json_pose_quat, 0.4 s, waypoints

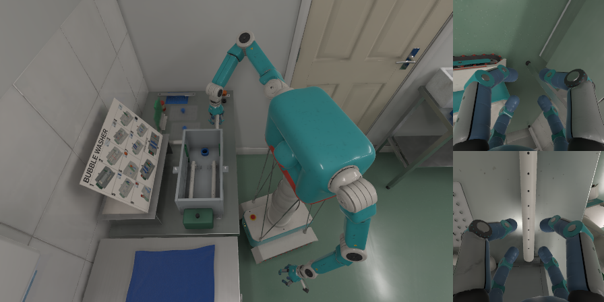R 292 -454 883, 0 2 -100, -43 90 2, 42, tips 0 -28 123, 28 0 123, 0 27 123, -28 0 123. L 176 371 413, 46 -15 -88, 57 80 16, 40, tips 0 27 123, 26 0 123, 0 -26 123, -26 0 123. Base. Camera 534 473 1883, -18 -56 -81, -95 32 -1
{"right": {"position": [0.292, -0.454, 0.883], "rotation": [0.002, -0.218, 0.976, 0.009], "gripper": 0.042, "thumb": [0.000, -0.028, 0.123], "index": [0.028, 0.000, 0.123], "middle": [0.000, 0.027, 0.123], "ring": [-0.028, 0.000, 0.123]}, "left": {"position": [0.176, 0.371, 0.413], "rotation": [0.248, 0.313, 0.917, 0.005], "gripper": 0.040, "thumb": [0.000, 0.027, 0.123], "index": [0.026, 0.000, 0.123], "middle": [0.000, -0.026, 0.123], "ring": [-0.026, 0.000, 0.123]}, "base": [0.000, 0.000, 0.000]}

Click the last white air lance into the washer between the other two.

{"right": {"position": [0.292, -0.450, 0.845], "rotation": [0.006, -0.218, 0.976, 0.008], "index": [0.027, 0.000, 0.123], "middle": [0.000, 0.028, 0.123], "ring": [-0.027, 0.000, 0.123]}, "left": {"gripper": 0.039, "index": [0.027, 0.000, 0.123], "middle": [0.000, -0.027, 0.123], "ring": [-0.027, 0.000, 0.123]}}
